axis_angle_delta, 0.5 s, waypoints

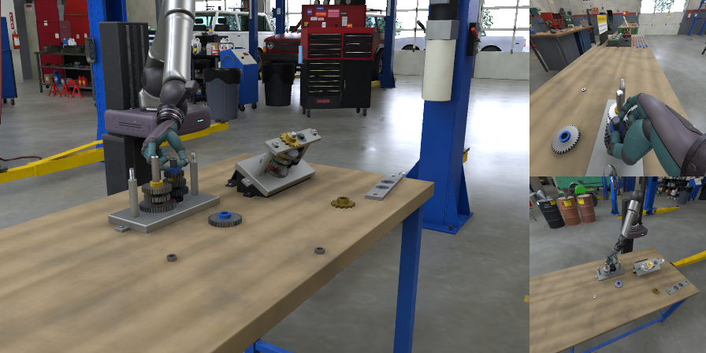R 515 -412 954, 60 -12 -79, -17 -99 2, 12, tips 17 28 107, 18 64 109, 7 45 63, -10 43 56, -22 42 51. Base. Camera 1330 -1232 1256, -55 79 -27, 82 57 0

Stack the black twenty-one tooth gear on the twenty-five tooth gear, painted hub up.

position: 0.1 0.0 -0.1; gripper: 2.0; thumb: 0.0 -0.5 0.0; index: -0.1 0.7 -0.1; middle: 0.0 -0.2 0.7; ring: 0.0 -0.1 0.3; little: 0.1 -0.3 0.5
base: 0.0 0.0 0.0
